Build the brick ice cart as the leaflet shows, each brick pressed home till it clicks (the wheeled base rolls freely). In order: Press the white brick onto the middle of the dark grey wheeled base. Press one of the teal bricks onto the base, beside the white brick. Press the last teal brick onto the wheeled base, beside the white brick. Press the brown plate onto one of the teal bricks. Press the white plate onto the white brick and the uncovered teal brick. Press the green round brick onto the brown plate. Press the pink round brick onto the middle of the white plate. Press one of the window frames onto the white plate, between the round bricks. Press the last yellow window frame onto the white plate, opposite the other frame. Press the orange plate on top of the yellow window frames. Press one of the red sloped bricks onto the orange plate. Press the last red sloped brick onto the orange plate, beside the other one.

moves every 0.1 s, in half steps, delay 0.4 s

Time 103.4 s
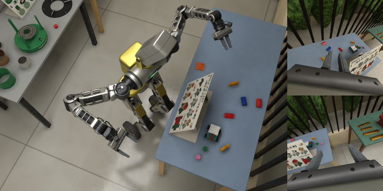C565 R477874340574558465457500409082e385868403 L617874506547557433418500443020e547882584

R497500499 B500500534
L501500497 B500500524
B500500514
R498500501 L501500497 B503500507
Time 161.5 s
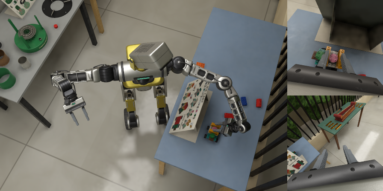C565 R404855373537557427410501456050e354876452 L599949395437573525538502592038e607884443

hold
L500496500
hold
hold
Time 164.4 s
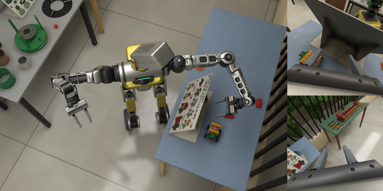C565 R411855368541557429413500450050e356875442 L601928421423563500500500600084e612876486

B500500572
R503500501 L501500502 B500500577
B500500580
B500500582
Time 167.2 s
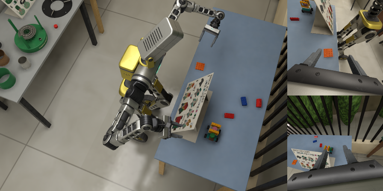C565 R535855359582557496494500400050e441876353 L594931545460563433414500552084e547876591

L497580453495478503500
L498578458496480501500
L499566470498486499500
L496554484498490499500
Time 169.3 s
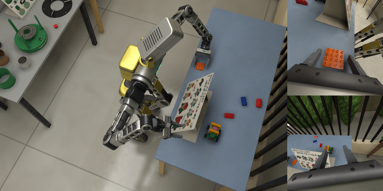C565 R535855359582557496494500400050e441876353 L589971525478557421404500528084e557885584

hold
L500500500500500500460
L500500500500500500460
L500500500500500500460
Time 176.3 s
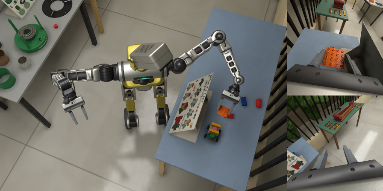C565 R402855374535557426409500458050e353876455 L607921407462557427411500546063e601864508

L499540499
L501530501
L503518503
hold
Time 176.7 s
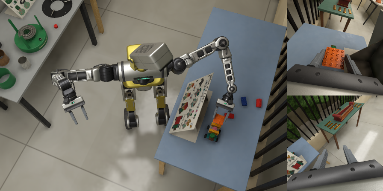C565 R402855374535557426409500458050e353876455 L604937402468557424408500540063e605869503

hold
hold
hold
hold
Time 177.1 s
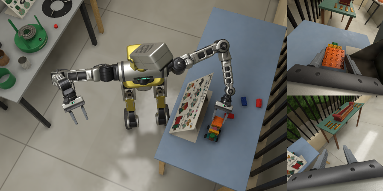C565 R402855374535557426409500458050e353876455 L604943402468557424408500539063e606871502

hold
L494502486500498500500
L489504472
L485504465
L486506466501498501500
L489508472
L492512480
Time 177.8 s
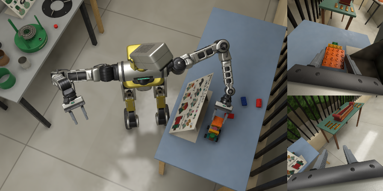C565 R402855374535557426409500458050e353876455 L603943401469557424408500538063e606872501

L496514490
L500512497
L500510500
L500508500
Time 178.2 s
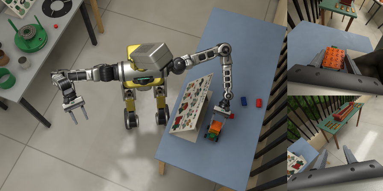C565 R402855374535557426409500458050e353876455 L600944393469557424407499537063e609873494

L500506500
L500506500
L500504500
L500504500
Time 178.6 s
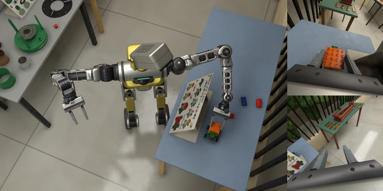C565 R402855374535557426409500458050e353876455 L600947393469557424407500537063e609874493

hold
hold
hold
L500510503501500499500
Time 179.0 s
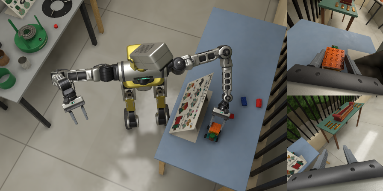C565 R402855374535557426409500458050e353876455 L600948393469557424407499538063e609875493

L500516503504500499500
L500526506
L500534506507500499500
L500534508
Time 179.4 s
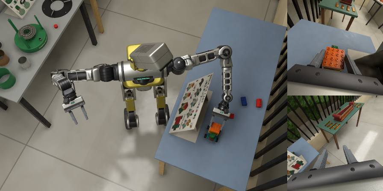C565 R402855374535557426409500458050e353876455 L600948393469557424407500538063e609875493

L500534508
hold
hold
L500524506508500500500
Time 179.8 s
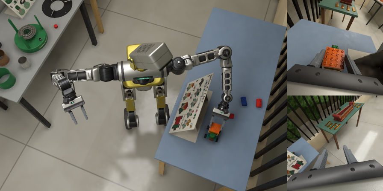C565 R402855375535557426409501458050e353876455 L600949392469557424407500537063e609875492

L501514504506500500500
L500506503504500501500
L500500500
hold
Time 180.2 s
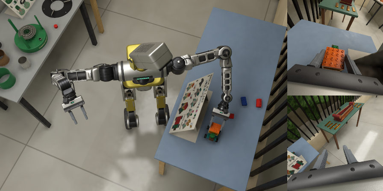C565 R402855375535557426409501458050e353876455 L600949392469556423407501537063e609875492

L499500499501500501500
L499500501
hold
hold
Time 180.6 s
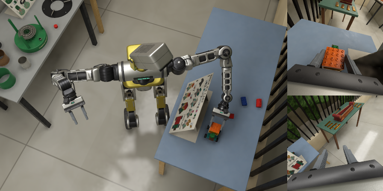C565 R402855374535557426409500458050e353876455 L600949393469557424407500537063e609875492

hold
L500500500500500500521
hold
L500500500
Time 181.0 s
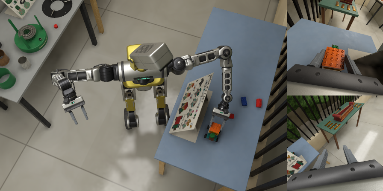C565 R402855374535557426409500458050e353876455 L600949393470557424407500537063e609875492

hold
L500494500
L501480504
L506464511
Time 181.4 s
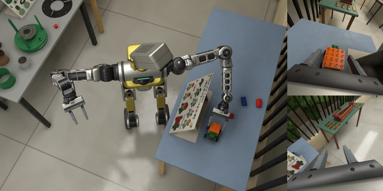C565 R402855374535557426409500458050e353876455 L600949393470557424407500537084e609875492

L517456523503498500500
L534460537503496500500
L551480554504492499500
L564504564506490497500
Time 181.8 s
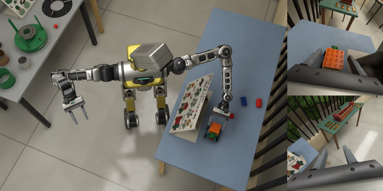C565 R402855374535557426409500458050e353876455 L600945394469557424407500537084e608872494

L569520567508490497500
L571526565508488497500
L569530564507482499500
L565536562507480499500
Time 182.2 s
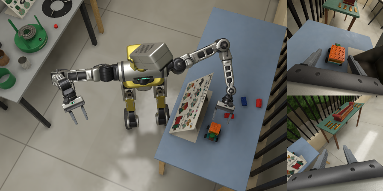C565 R402855374535557426409500458050e353876455 L610940404474560425405500532084e605868503

L561550558514484497500
L551562548520488497500
L532562530517494497500
L516552516508498497500
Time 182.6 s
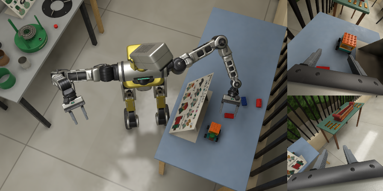C565 R402855374535557426409500458050e353876455 L625946418484565426402499521084e602868508

L504540504504498499500e507524490
L501528501
L499514499
L500504500
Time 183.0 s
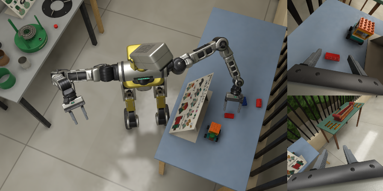C565 R402855374535557426409500458050e353876455 L632959425488572432401499516084e604871504

hold
hold
L499512493
L497522486
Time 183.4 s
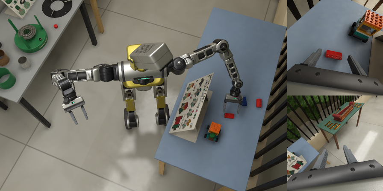C565 R402855374535557426409500458050e353876455 L632962425489573433401499515084e605873503

L497528483
L497528483500500497500
L497524489
L499520493
L501516499
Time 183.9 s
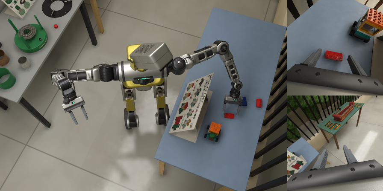C565 R402855374535557426409500458050e353876455 L632966423489573433401499515084e606876501

L500510500
L500506500
hold
hold
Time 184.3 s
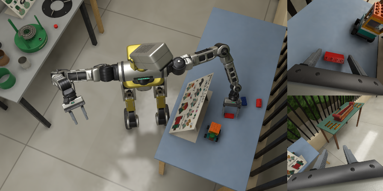C565 R402855374535557426409500458050e353876455 L632971421490573433401500515084e607879498

hold
L499500499500500500460
L500500500500500500460
L500500500500500500460
L500500500500500500490
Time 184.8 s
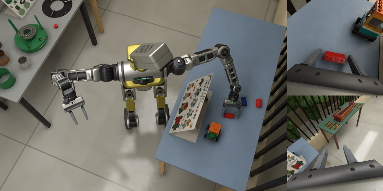C565 R402855374535557426409500458050e353876455 L632971421490573433401500515084e607879498

L500490500500500500490
L500474500500500500490
L496456499
L490440493500502500500
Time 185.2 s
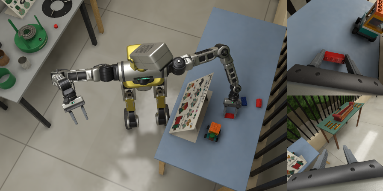C565 R402855374535557426409500458050e353876455 L632972421490573433401500515063e607879498

L480432483499504501500
L465432470499508501500
L451434459500510500500
L442440450500512500500
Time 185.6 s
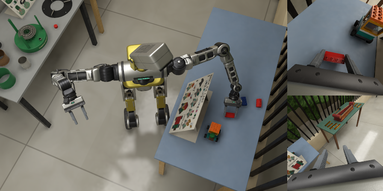C565 R402855374535557426409500458050e353876455 L631965421490573433401501515063e606873501

L441444449499514501500
L438448449499514501500
L438448449500514500500
L436452448500514500500
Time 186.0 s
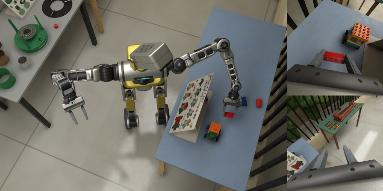C565 R402855374535557426409500458050e353876455 L623950414486573434402500521063e605864500

L445466453500514500500
L455486463499510501500
L472506477499506501500
L489520489500504500500
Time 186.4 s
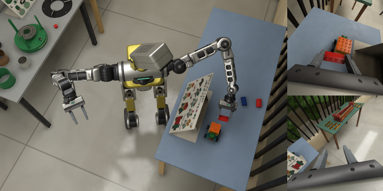C565 R402855374535557426409500458050e353876455 L610939403479573435405500531063e606858495

L499520499500502500500
L500512500
hold
hold
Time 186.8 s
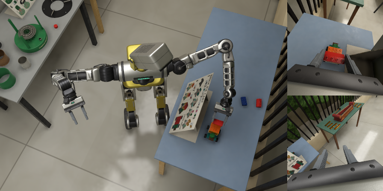C565 R402855374535557426409500458050e353876455 L602938396475573437407500537063e608859491

hold
hold
hold
hold
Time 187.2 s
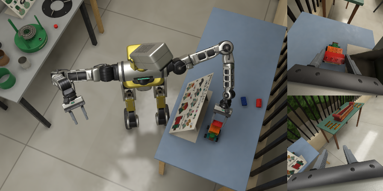C565 R402855374535557426409500458050e353876455 L602940396474573437407500538063e608860490

L494502489
L489504477
L486506469
L486508469
L490510476
L494512486
L499512493500500500500
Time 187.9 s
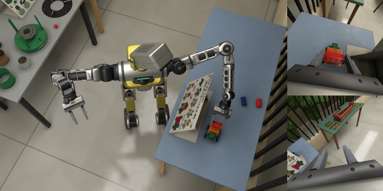C565 R402855374535557426409500458050e353876455 L600940393474573437407500538063e609861487

L499512499
L500510500
L500508500
L500506500
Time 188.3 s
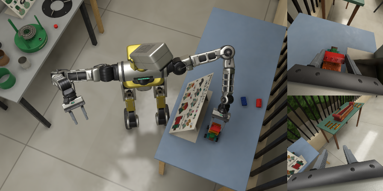C565 R402855374535557426409500458050e353876455 L598943389474573437407500538063e610863484

L500506500
L500506500
L499506501
L499506501503502500500
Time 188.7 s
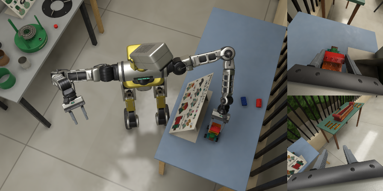C565 R402855374535557426409500458050e353876455 L598945389474573437407500538063e611864483

hold
hold
L500512503
L497520503503500500500
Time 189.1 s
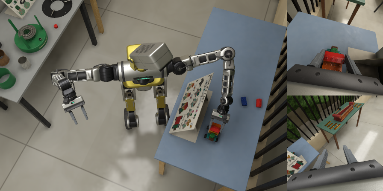C565 R402855374535557426409500458050e353876455 L598945388474573437407500538063e611864483

L497530506
L494538508507502501500
L496538510
L494540511510502501500
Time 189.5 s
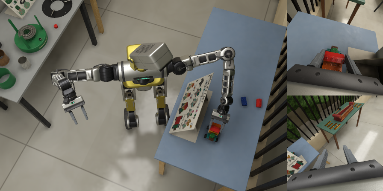C565 R402855374535557426409500458050e353876455 L598945388474573437407500538063e611864482

hold
L496538510
L497530508507502501500
L499518507
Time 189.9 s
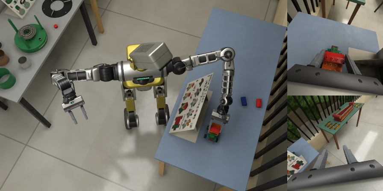C565 R402855375535557426409501458050e353876455 L598946388475573436407501538063e611865482

L499510504504500501500
L500504503
hold
hold
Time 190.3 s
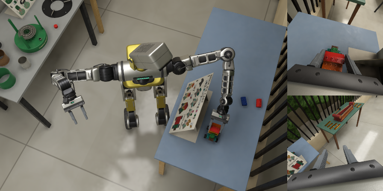C565 R402855375535557426409501458050e353876455 L598946388475573436407501538063e611865482

hold
hold
L499504501501500501522
hold
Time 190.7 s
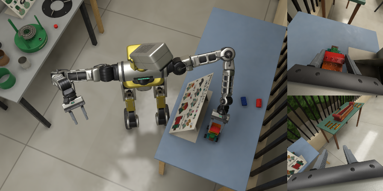C565 R402855374535557426409500458050e353876455 L598946388475573437407501538063e611864482

hold
hold
L501492501
L503474503
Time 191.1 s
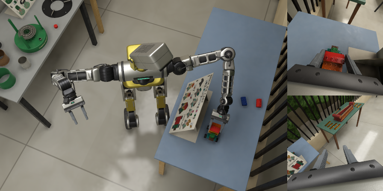C565 R402855374535557426409500458050e353876455 L598946389475573437407500537085e611865482

L510456510500498500500
L523450520500490500500
L538460530500480500500
L551480534499472501500
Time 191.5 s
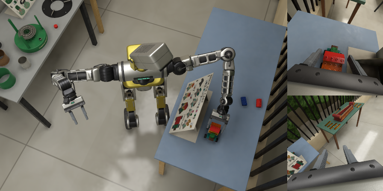C565 R402855374535557426409500458050e353876455 L598945389474573437407500538085e611863483

L561498535499466501500
L564508535497464500500
L564514538499464499500
L562516537499464499500
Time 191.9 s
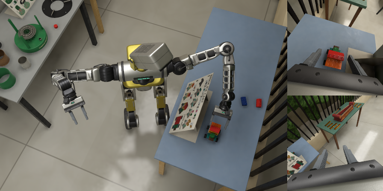C565 R402855374535557426409500458050e353876455 L604936394481573435404500528085e607856490

L564516535499464501500
L564516538499464501500
L564516538499464499500
L562518540499464499500
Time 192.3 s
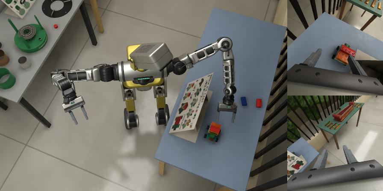C565 R402855374535557426409500458050e353876455 L617938401498572431400500502085e605852494

L562518540499464499500
L564516538499464499500
L562516540499464499500
L562516540499464499500
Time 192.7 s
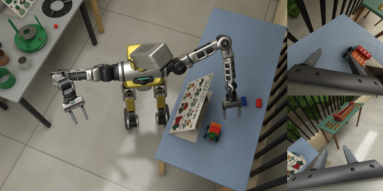C565 R402855374535557426409500458050e353876455 L631941409516571432403499476085e604852495

L561516541499464499500
L562516540499466499500
L561516541500466500500
L562516543500464500500
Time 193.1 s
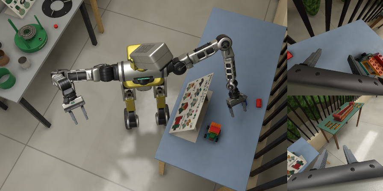C565 R402855374535557426409500458050e353876455 L644945418534570438413499451085e605851494

L561516541499464499500
L561516541499464499500
L559516543500464497500
L559516543500464497500
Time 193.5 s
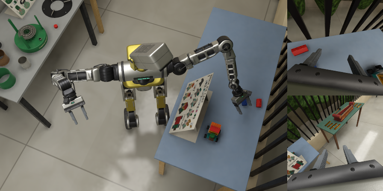C565 R402855374535557426409500458050e353876455 L656948425548570446426499433085e606852491

L558518541500464497500
L555522541499464499500
L549526538499468499500
L537528528501474499500
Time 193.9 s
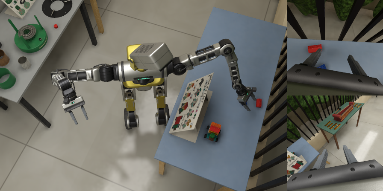C565 R402855374535557426409500458050e353876455 L670951435562569462449499414085e608854485

L524530518501480499500
L511532509500488500500
L503526503500494500500
L499514501
